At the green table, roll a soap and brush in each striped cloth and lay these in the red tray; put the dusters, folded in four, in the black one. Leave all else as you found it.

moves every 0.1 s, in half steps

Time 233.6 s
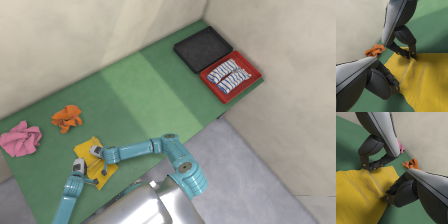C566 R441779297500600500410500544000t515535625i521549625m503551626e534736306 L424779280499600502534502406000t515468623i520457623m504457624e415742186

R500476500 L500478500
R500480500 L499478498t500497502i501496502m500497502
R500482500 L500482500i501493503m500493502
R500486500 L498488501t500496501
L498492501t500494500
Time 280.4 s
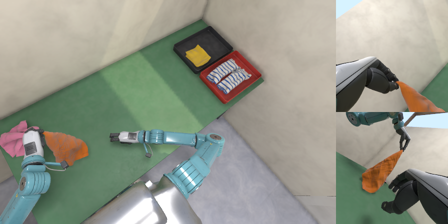C566 R467752311443582504418443506040t515519624i521574625m504574625e586724304 L399699302473579555535561429000t514461625i522450626m504454625e387714205

hold
hold
hold
hold
hold
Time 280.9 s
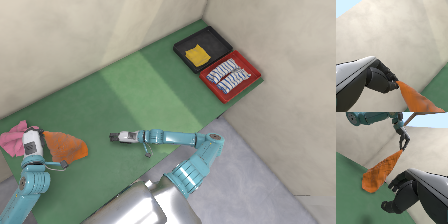C566 R467752311443582504418443506040t515519624i521574625m504574625e586724304 L399699302473579555535561429000t514461625i522450626m504454625e387714205

hold
hold
hold
hold
hold
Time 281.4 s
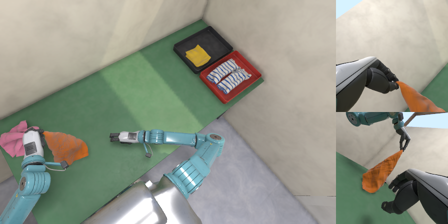C566 R467752311443582504418443506040t515519624i521574625m504574625e586724304 L399699302473579555535561429000t514461625i522450626m504454625e387714205

hold
hold
hold
hold
hold
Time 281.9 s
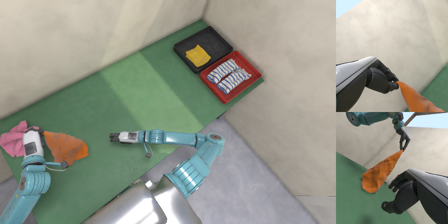C566 R467752311443582504418443506040t515519624i521574625m504574625e586724304 L399699302473579555535561429000t514461625i522450626m504454625e387714205

hold
hold
hold
hold
hold
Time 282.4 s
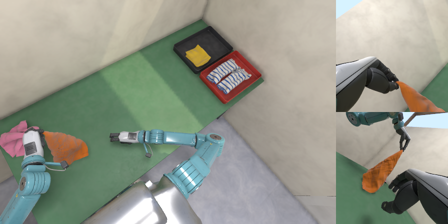C566 R467752311443582504418443506040t515519624i521574625m504574625e586724304 L399699302473579555535561429000t514461625i522450626m504454625e387714205

hold
hold
hold
hold
R506498506 L486492496503500501500
R512498514501500497500 L470484491504498503500
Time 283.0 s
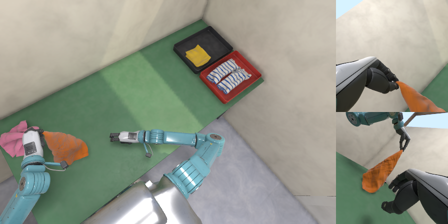C566 R467752312443582504418443506040t515519624i521574625m504574625e586723305 L398698302473579556534562429000t514461625i522450626m504454625e386714204

R518498520 L457476487504496503500e483482473
R520496524501498497500 L449470485506496503500e481478469
R521494527 L443468483506494503500
R521494527498498496500 L443468483506494503500
R521494527498498496500 L443468483506496503500
